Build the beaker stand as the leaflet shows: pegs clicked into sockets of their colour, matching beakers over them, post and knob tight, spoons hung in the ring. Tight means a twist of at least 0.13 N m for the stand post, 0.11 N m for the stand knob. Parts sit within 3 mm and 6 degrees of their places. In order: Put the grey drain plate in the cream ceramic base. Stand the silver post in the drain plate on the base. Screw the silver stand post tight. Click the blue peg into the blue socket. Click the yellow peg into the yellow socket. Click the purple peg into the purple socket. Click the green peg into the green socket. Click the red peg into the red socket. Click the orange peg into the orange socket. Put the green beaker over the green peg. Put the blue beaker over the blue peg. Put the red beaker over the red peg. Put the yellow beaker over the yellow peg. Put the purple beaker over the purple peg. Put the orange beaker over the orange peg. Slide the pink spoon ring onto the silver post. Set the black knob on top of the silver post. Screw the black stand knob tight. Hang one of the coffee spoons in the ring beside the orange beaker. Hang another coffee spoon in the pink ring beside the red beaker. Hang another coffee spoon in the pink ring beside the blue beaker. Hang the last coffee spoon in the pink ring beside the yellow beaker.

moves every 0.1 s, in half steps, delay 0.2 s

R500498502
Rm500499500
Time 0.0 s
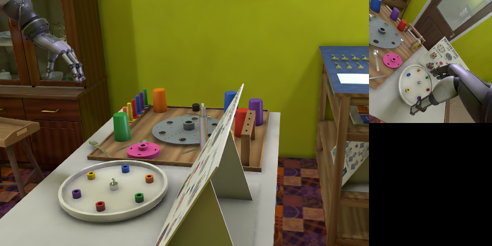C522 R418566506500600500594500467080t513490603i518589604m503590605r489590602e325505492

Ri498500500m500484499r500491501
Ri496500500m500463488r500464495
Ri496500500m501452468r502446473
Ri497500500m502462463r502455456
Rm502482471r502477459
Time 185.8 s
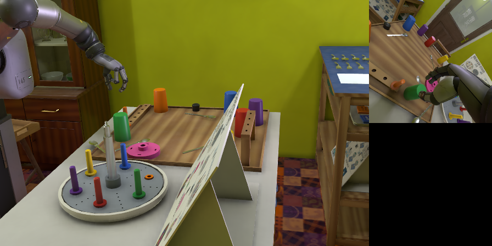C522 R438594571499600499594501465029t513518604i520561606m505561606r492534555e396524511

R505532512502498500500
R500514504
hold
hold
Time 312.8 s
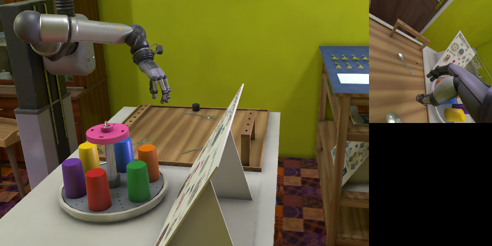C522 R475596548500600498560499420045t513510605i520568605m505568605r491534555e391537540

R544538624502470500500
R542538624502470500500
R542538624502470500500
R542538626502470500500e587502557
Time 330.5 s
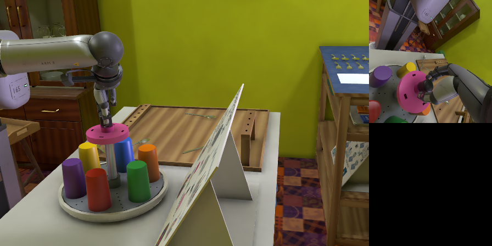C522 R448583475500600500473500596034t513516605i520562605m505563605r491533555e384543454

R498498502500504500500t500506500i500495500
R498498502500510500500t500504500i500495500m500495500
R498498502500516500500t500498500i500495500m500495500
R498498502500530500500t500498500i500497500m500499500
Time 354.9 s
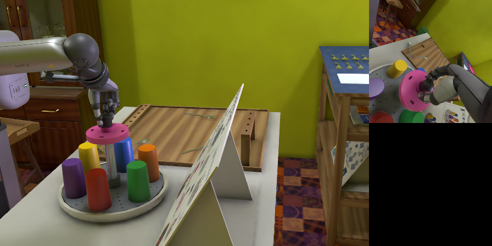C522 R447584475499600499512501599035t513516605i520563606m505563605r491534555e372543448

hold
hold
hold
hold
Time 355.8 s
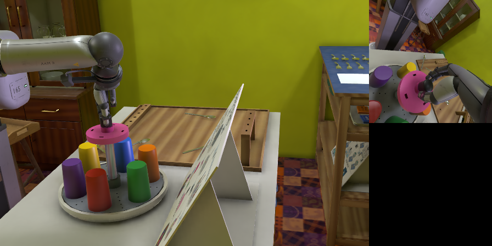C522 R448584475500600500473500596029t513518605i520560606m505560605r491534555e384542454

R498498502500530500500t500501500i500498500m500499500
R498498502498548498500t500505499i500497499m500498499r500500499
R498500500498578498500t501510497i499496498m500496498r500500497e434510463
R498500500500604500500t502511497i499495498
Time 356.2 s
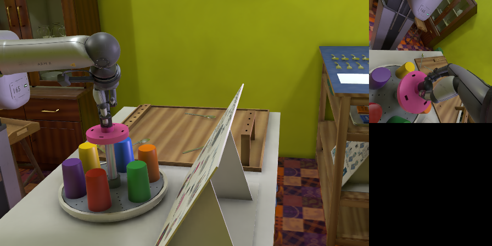C522 R447584475500600500482500598023t512520605i520556606m505557606r491534555e382542453

R498498500502620500500t502511497i499493498m500494498
R498498502502628498500r500500498
R498498502500630498500t502509498m499493498r500500498
R498498502500632498500r500500498
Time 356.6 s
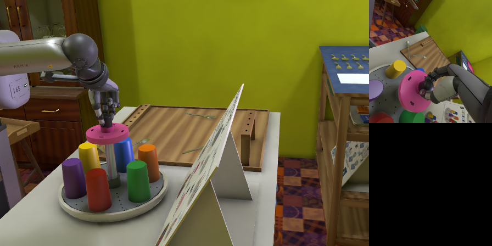C522 R447584475499600499534501594022t512523604i520556605m506558605r491534553e369543447

R500498502502632498500e449498491
R500498500502632496500m500493498r500500498
R500498500500632496500
R500498500500632496500
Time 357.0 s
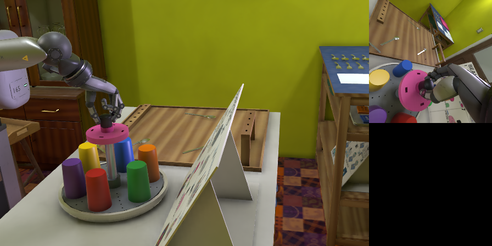C522 R447584476498600499589502545021t513523604i520556606m505558605r491534551e357543444

R500498500498632496500i498492498r500501498
R500496500498632496500e563436540
R500496498498632498500
R498498500498632498500
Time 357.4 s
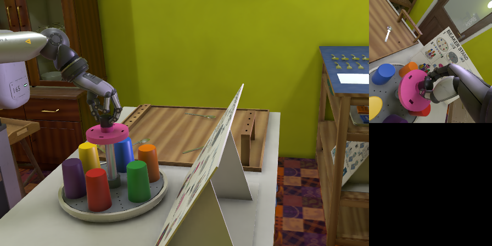C522 R447584476499600501596501472021t514523604i520556606m505557605r491534549e358537446

R498498500498632498500t499509498i499492498r500501499e594448568
R498498500498632498500
R498498500498632498500
R496498500498626500500
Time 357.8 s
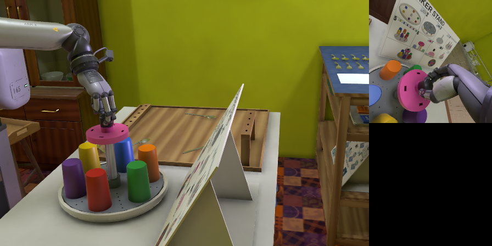C522 R448584476499600501550501414021t515522604i520556606m505556605r491535547e372526455

R496496502498590500500e554484555
Ri499495499m500497499
hold
hold
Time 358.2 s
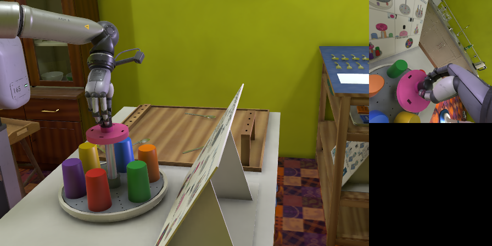C522 R448584475500600500482500402021t514521605i520555605m505555605r491536547e386522466

hold
R498498502
hold
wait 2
R498498502500500500500
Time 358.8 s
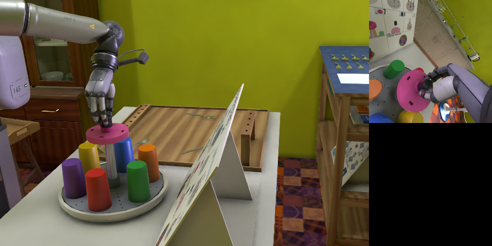C522 R448584475500600500475500403022t513521605i520555606m505556605r491536547e387522468

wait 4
R496498502500498500500t500505499i499497499m500498499
R496496500498494500500t500499500i500501500m500501500
R496496500498486500500t500498500i500502500m500502500
R496498500498474500500t500497500i500503500m500503500
R496498502500442500500t499497500i500504500m500504500
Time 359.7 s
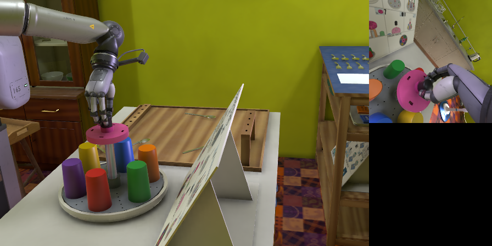C522 R448584475500600500476500403023t513520605i520556606m505556605r491536547e387522468

R498498502500410500500t499495500i500507500m500505500r500499502e441504452
R498498502500386500500t499496500i500505500m500504500r500499504
R498498502500374500500t500499500r500500505
R498498502500372500500t500501500r500499505e408544425
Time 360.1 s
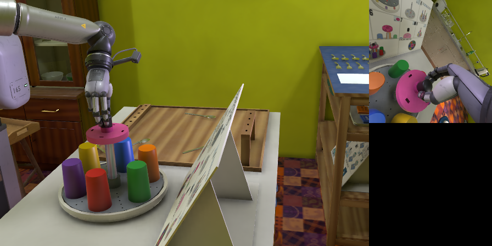C522 R447584475499600500504500400031t513517605i520560606m505560605r491536547e382521465

R498498504500372500500r500499504
R500498504500372500500r500499503
R500498504500370500500r500499502
R500498502500370500500e439574458
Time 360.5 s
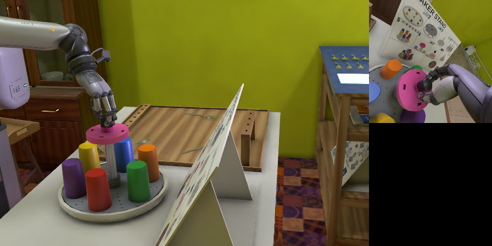C522 R447584475499600500570501428035t513515605i520563606m505563605r491535553e367527453

R500498500500372498500r500500501
R500498500500372498500
R500498500500372498500
R502498502500370498500
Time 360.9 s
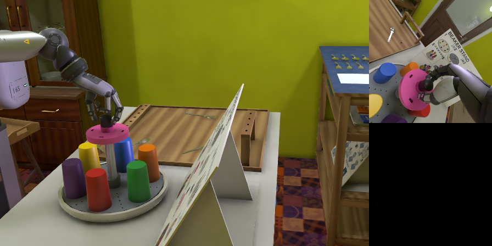C522 R447584476498600500600502495034t513516605i520563606m505563605r491534555e356538445

R502498502500370498500
R502496504502368498500
R501496506502368498500
R501496506504368498500e598500532
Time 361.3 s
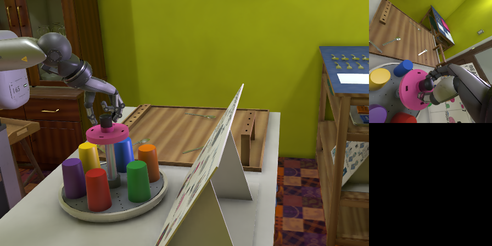C522 R447584475498600499578502563034t513516605i520563606m505563605r491534555e359542445

R501498506502370498500
R500498504502370500500
R500498504502378500500
R498498504502412500500
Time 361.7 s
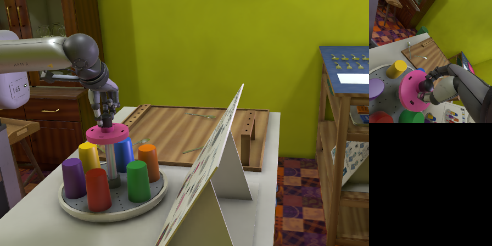C522 R447584475500600499513501599034t513516605i520563606m505563605r491534555e374541449

R498498504500452500500
hold
hold
hold
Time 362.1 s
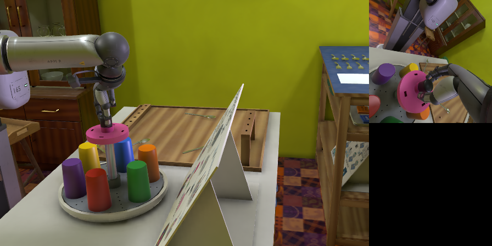C522 R448584475500600500459500591034t513516605i520563606m505563605r491534555e387541456

hold
Rt500506500i500494500m500495500
R498498502500504500500
R498498502500508500500i500493500m500495500
R498498502500512500500t500505500i500493500m500495500
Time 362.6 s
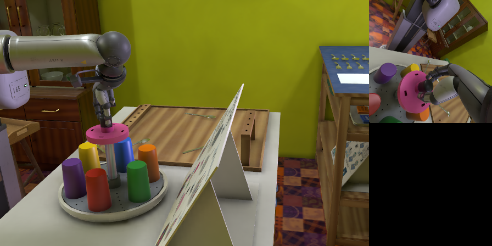C522 R448584475500600500457500590033t513517605i520562606m505562605r491534555e387541457

R498498502500522500500t499500500i500493500m500495500
R498498502500536500500t500502499i499498499m500499499
R498498500500562500500t501507498i499497498m500497498r500500499e452508467
R500498500500590500500t502513497i499496498m500496498r500500497
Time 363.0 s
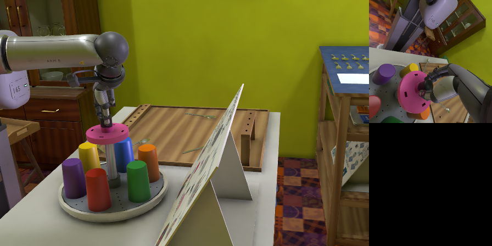C522 R447584475500600500463500593023t513520605i521555606m505557606r491534555e386541456

R500498500500614500500
R498496502500626500500t501509498i499494499m500495498
R498498502500630498500m500494498r500500498
R500498502502630498500r500500498
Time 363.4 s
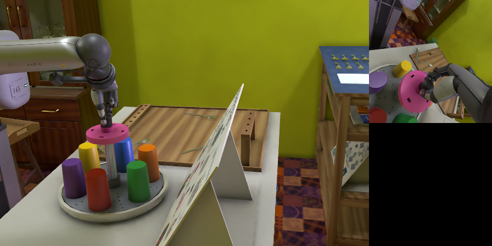C522 R447584475499600499507501600021t513523604i521556605m505558605r491534553e376542450

R500498502502630498500r500500498e421506480
R500498500502630498500
R500496500500630496500r500501498
R500496500500630496500
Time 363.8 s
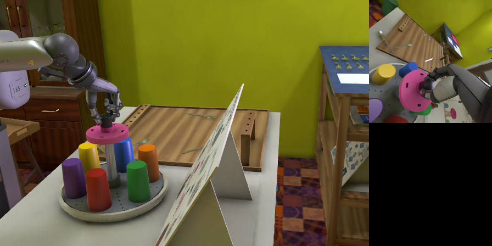C522 R447584475498600499573502568021t513523604i521556606m506558605r491534551e360542445

R500496500500630496500e506458515
R500496500498630496500r500501498
R500496498498632498500
R500496498498632498500e572426553
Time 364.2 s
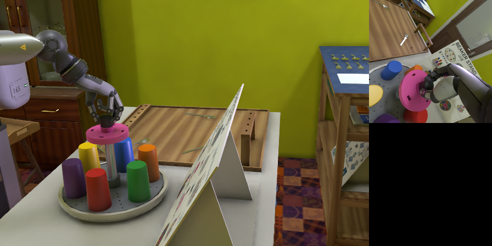C522 R447584476498600501600502500021t513523604i521556606m506558605r491535549e356538446

R500496498496632498500
R498496498496632498500e592442571
R498496498496632498500
R496496498496632500500
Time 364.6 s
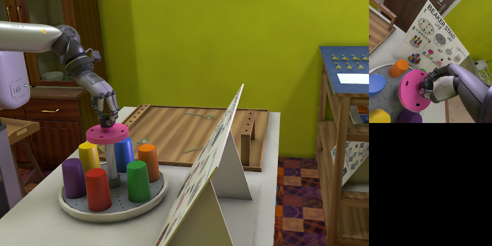C522 R448584476499600502573502432021t514523604i521556606m506557605r491536547e366526453

R496496498496632500500e590486571
R496498500496632502500
R496496502496608500500e565494563
R496496502496568500500
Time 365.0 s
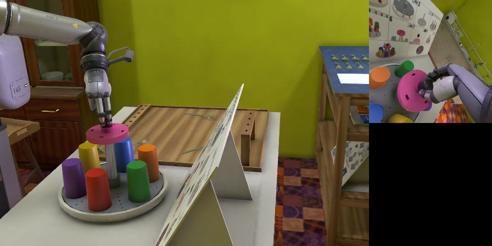C522 R448584475500600501506501400021t514521604i520555606m506556605r491536547e381520465

R496496502498532500500
hold
hold
hold
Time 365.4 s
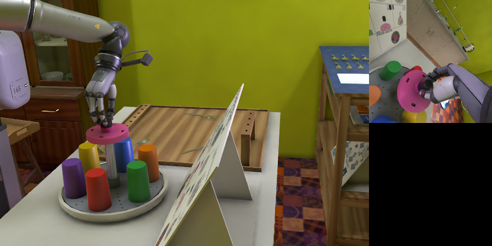C522 R448584475500600500460500409021t513521604i520554606m506556605r491536547e389519473

R494496503498498502500t500508498i499497499m500497499
R494496503498494502500t500503500i500499500m500499500
R494496503498486500500t500499500i500501500m500501500
R496496502500472500500t500498500i500502500m500502500
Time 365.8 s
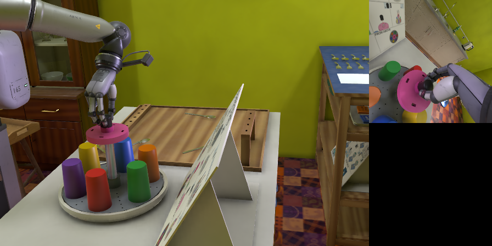C522 R448584475500600500459500409022t513521604i520555606m506556605r491536547e389519473

R496496500500440500500t499497500i500503500m500504500
R496496500500406502500t499496500i500504500m500505500e443492458
R498496502500382500500t499495500i500507500r500499503
R498498502500370500500t499497500m500503500r500499504
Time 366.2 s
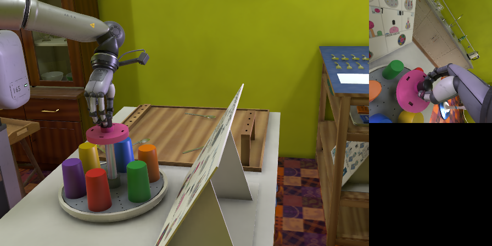C522 R448584475500600500479500402027t514518605i521557606m506559605r491536547e387518472

R498498504500368500500t499499500r500499504e407530421
R498498504500366500500t500501500i499501500r500499505
R498498504500366500500t500501500r500499504
R498498502500366500500
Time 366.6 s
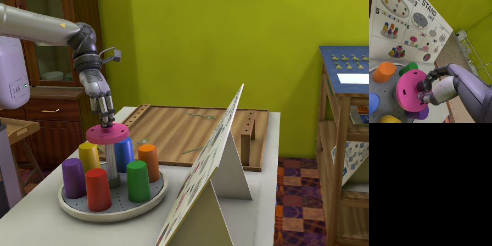C522 R447584475499600500551501414036t513515605i520563606m506563605r491535551e373519461

R498498502500368500500r500500502e427580441
R500498502500368500500
R502500502500370498500
R502498500500370498500
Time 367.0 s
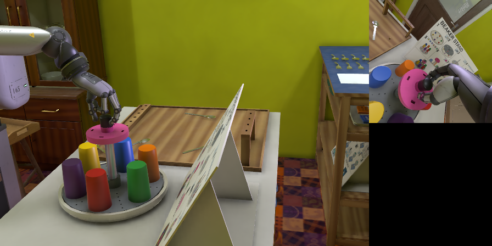C522 R447584476498600501596502474035t513515605i520563606m506563605r491534555e359530449

R502498500500370498500
R502496502500368498500
R502498504502366498500
R500498504504364498500
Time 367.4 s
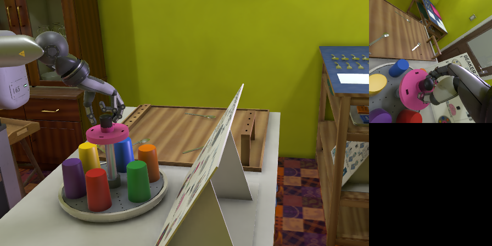C522 R447584475498600499589502546035t513515605i520563606m506563605r491534556e356539445

R501498506504364498500e593506526
R501496506504370498500
R501496506504404498500
R501498506502446498500
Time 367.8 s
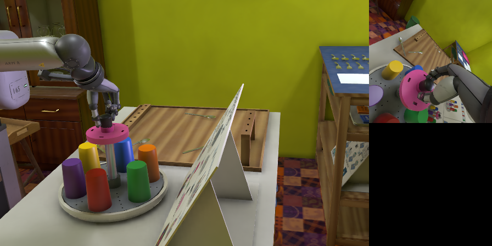C522 R447584475499600499531501595035t513515605i520563606m506563605r491534556e368540447

R498498504
R496498502500494500500
hold
hold
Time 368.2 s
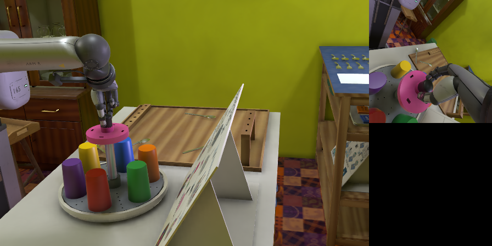C522 R447584475500600500499500600035t513515605i520563606m506563605r491534556e377540451

hold
Rt500506500i500493500m500495500
R500498502498504500500
R500498502498506500500i500493500m500495500
R498500502498512500500t500505500i500493500m500495500
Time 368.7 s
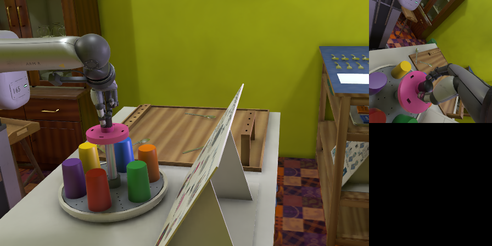C522 R447584475500600500499500600030t513518605i520560606m506561605r491534556e377540451

R498500502500522500500t500500499i500498500m500494500
R498500502500536500500t500503499i500497499m500498499
R500500500500558500500t501508498i500496498m499497498r500500498
R500500500498586498500t501512497i499494498m499497498
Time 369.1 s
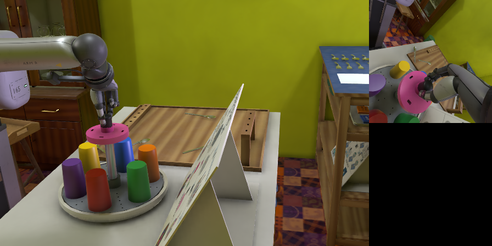C522 R447584476499600500508500600024t512520605i520555606m506557606r491534556e376540451

R500498500498610498500m499496498r500500497e416506471
R498498500500622498500t501509498m500495498
R500498500502626498500i499493498m500494498r500500498
R500498500502628496500r500500498
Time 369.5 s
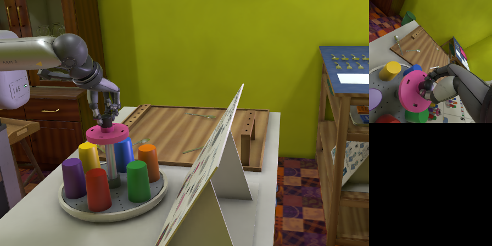C522 R447584475499600498555502584022t513523604i520556606m505558605r491534553e366540447

R500498500500628496500r500500498e462476502
R500498500500628496500
R500498500500628496500r500500498
R500498498500630496500e532432535
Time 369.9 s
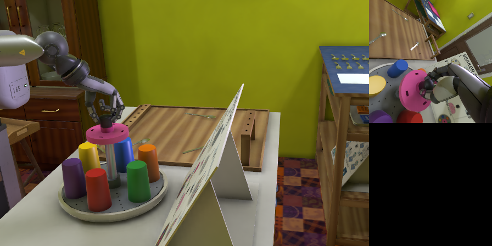C522 R447584476499600499597502526021t512523604i521556606m505558605r491534551e356539445

R500498498498630498500
R500496498498630498500t505507499i498492498r500501498e571424561
R500496500496630498500
R500496500496630496500e591444577
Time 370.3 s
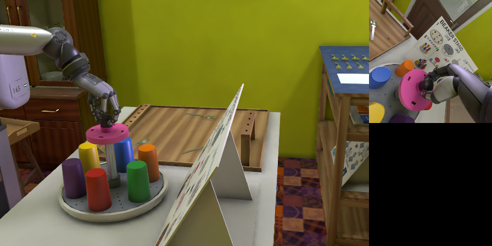C522 R447585476499600501589502454021t510523604i521556606m505557605r491534549e359528450

R498496500496630498500t506509498m500497499r500501499
R500496504498630498500
R503496506498628498500t508510498r500501499e588488573
R505496506498628498500
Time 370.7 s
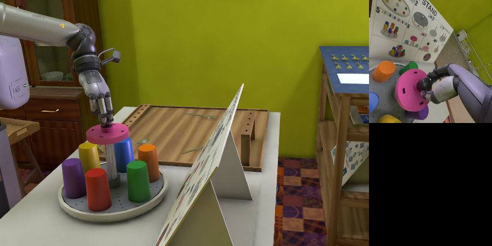C522 R447584475499600500534501406020t509522604i521555605m505553604r491535547e373518462

R507496505498610498500
R504500502500466500500e478498484
hold
hold
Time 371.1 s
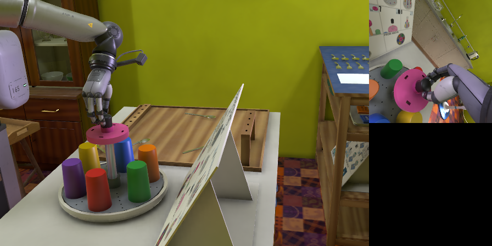C522 R446584475499600500469499405018t506523604i520554605m505553604r491536547e387517473

hold
hold
hold
R502500502500500500500
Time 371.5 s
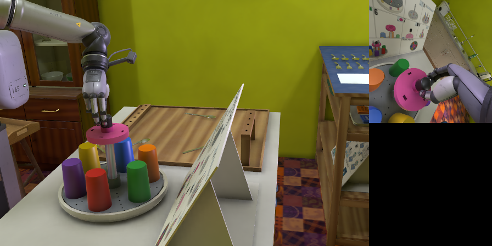C522 R446584475499600500503500400020t512521604i520555606m505553604r491536547e381516469

hold
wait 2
R506500499500498500500t504507499i499496499
R506500499500494500500t501502500i500499500
R506500499500484500500t500499500i500501500m500501500
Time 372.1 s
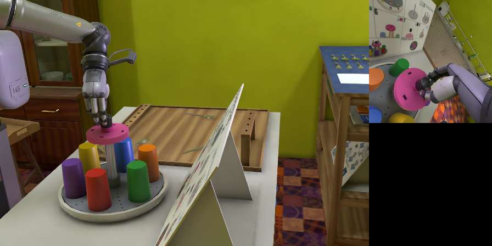C522 R446584475499600500502500400020t512522604i520555606m505553604r491536547e381516469

R506500499502472500500t500498500i500503500m500503500
R504500500502442502500t501497500i500504500m500504500
R500500500502410502500t501496500i500507500m500506501r500500501e438518444
R498500502500386500500t501495500m500506501r500499504
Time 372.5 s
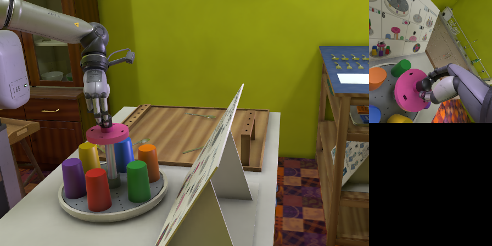C522 R447585475499600500513500401025t511518605i520557606m505555604r491536547e380516468

R498498502500384498500m500506501
R498498504500414498500t500499500r500499504e438540446
Rr500499504
Rr500499504
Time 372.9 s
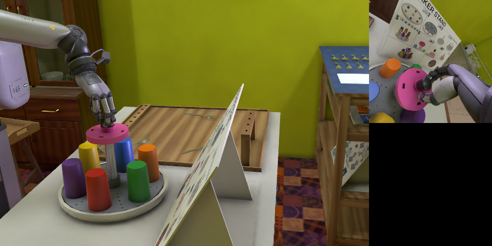C522 R447585474499600500567501426036t512514605i520563606m505562605r491535550e368520458

Rr500499504
hold
R500498500500500500500
hold
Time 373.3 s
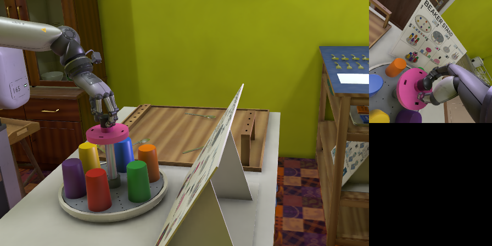C522 R447585475499600500576501435036t512515605i520563606m505563605r491534555e364523454

hold
hold
Rt500506500i500494500m500496501
hold
Rt500506500i500494500m500495501
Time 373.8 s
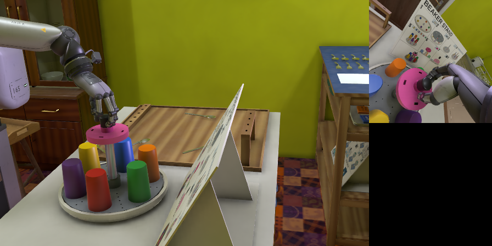C522 R447584475499600500576501435036t512515605i520563606m505563605r491534555e364523454

Rt500505500i500493500m500494500
Rt500505500i500498500m500494500
Rt500500499m500494499
R498500504m500494499
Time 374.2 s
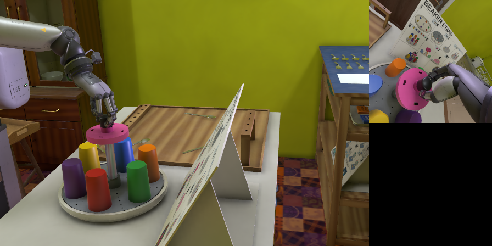C522 R447585475499600500576501435023t513521605i520557606m505557606r491534555e364523454

Ri500499499m500494499
Rt500504500i500496499m500499500
Rt501511498i499492498m500496498r500500498
Rt502518495i499489497m500493496
Rr500500497
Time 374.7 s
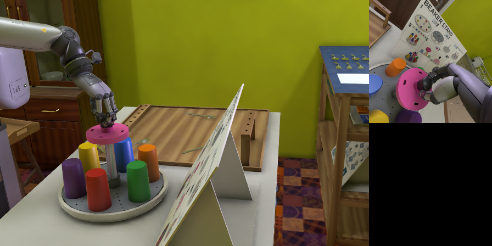C522 R447585475499600500576501435020t512521604i520557606m505552606r491534555e364523454

R500496504500508500500i499489497
R503496508500524500500t502517495i498488497m499492497r500500498
R505494510500538500500r500500498
R505494510498546500500r500500498
R503494508498548498500m500492496r500500498
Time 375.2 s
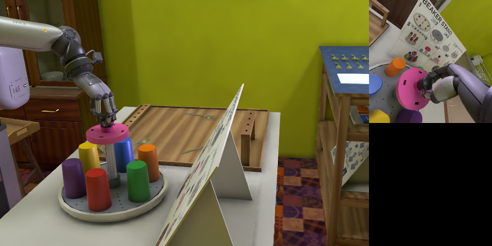C522 R447585475499600500573501432017t512523604i521556605m506551605r491534552e365522455

R503494506498548498500t506518495r500500498e535484528
R501494506500548498500
R501494506500548500500t510518495i498491497m499491496r500501498
R501494506500544500500
